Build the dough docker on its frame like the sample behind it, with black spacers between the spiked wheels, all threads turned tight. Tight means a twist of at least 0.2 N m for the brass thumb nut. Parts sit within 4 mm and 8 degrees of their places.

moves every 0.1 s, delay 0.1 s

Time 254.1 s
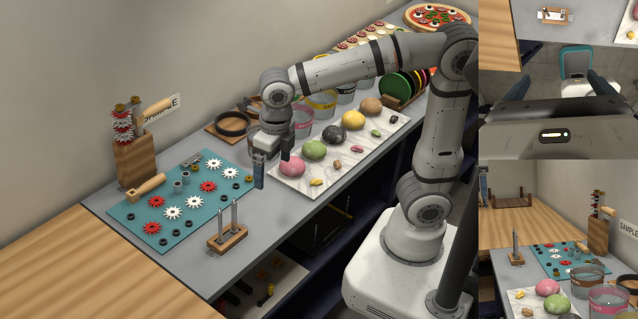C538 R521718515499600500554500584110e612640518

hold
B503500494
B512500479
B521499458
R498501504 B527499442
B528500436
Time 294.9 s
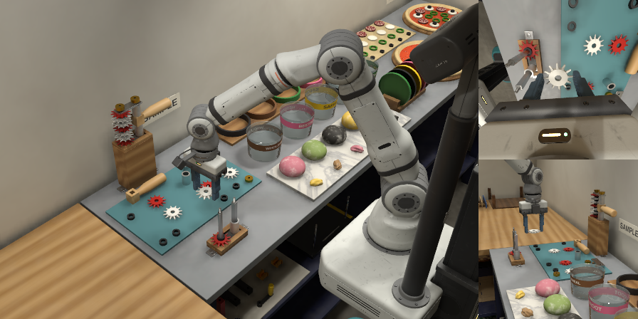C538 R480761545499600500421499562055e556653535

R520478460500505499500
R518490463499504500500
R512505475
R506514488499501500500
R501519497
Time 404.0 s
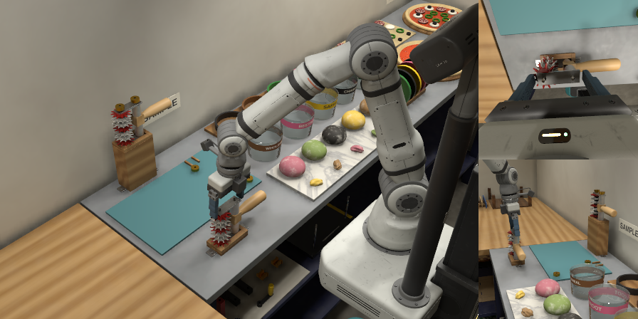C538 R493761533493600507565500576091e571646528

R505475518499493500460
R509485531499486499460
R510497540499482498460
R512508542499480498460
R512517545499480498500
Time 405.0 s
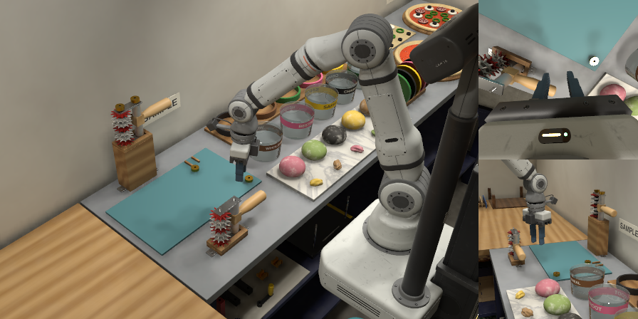C538 R503766570496600500515501599033e571647541

R512527545501480498500
R512526543501480498500
R510521535501484499500
R507515526501488499500
R504508514501493499500
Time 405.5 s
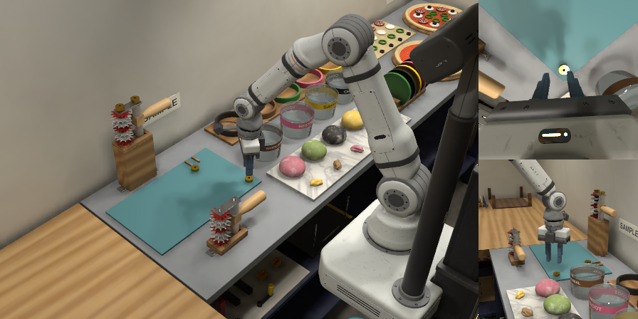C538 R508779591499600499483500599033e563653555

hold
hold
hold
hold
R500508499
R500516499
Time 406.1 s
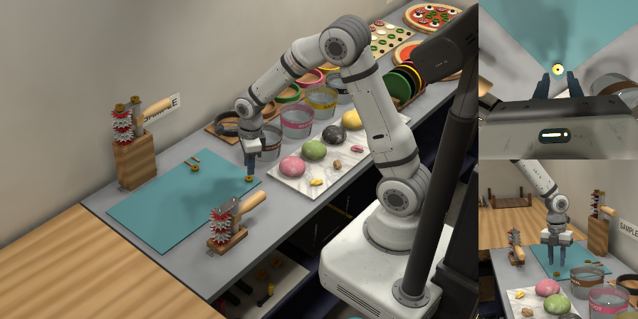C538 R508780593500600500479500598033e562654557

R500521500
R499520500
R500516500
R500511500
hold
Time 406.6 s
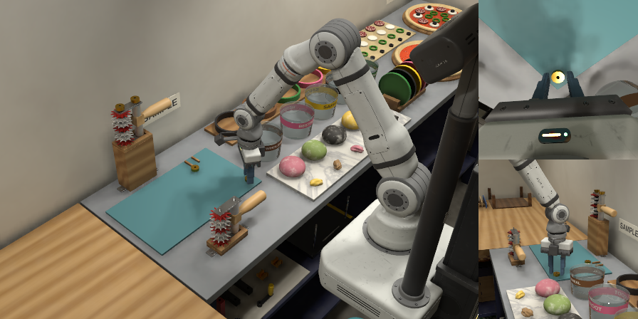C538 R508789593500600500479500598033e557658560

hold
R500500500
R500500500500500500483
hold
hold
hold
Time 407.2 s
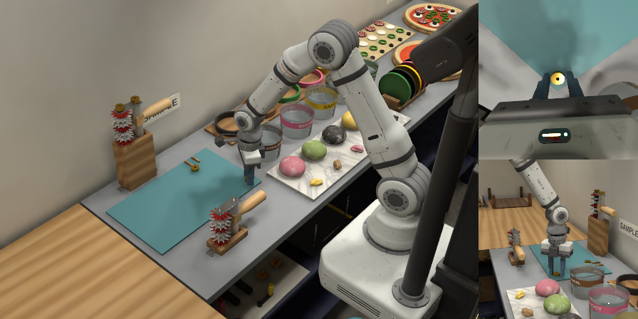C538 R508790593500600500479500598028e556659561

hold
hold
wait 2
R500489498
R499478495500499500500
R496471486500494500500
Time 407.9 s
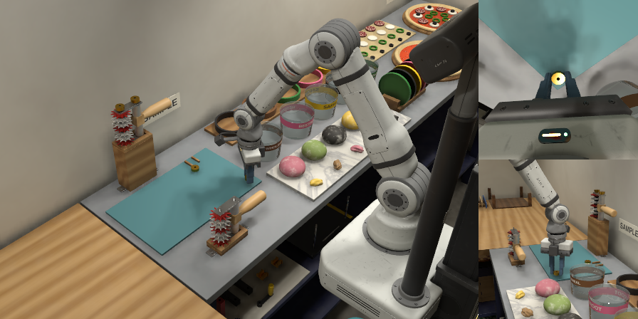C538 R508788593500600500479500598025e557658560

R493471477500487500500
R491474471500483500500
R490477468499481500500
R490479467499481500500
R489479466499481500500
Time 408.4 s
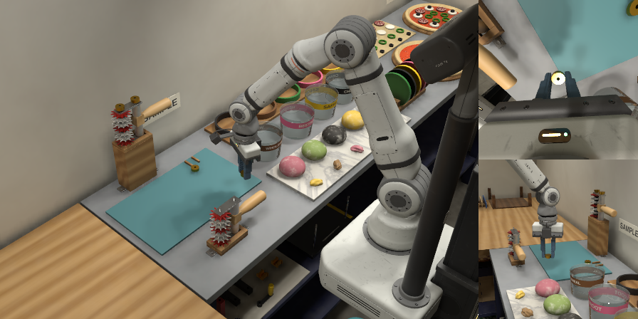C538 R505775581500600500458500591025e563652550

R489479466500481500500
R489479466500481500500
R489479467500481500500
R490479467499480500500
R490479467499480500500
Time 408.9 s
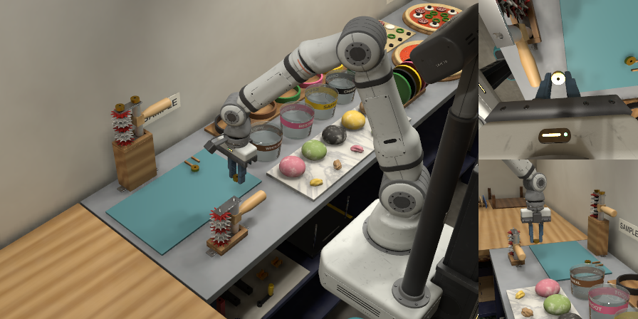C538 R499764562500600501428500569025e568648540

R490480466499481500500
R489479465500481500500
R489479464500481500500
R489480463499481500500
R488483464499481500500
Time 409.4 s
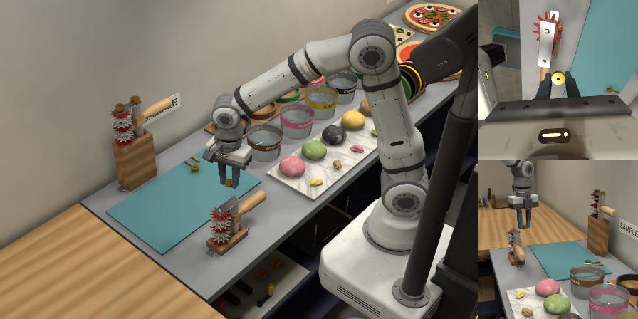C538 R495754546500600501410500544025e572646533

R489488466499481500500
R489492468500482501500
R492495475500485501500
R495497483500489500500
R498499492
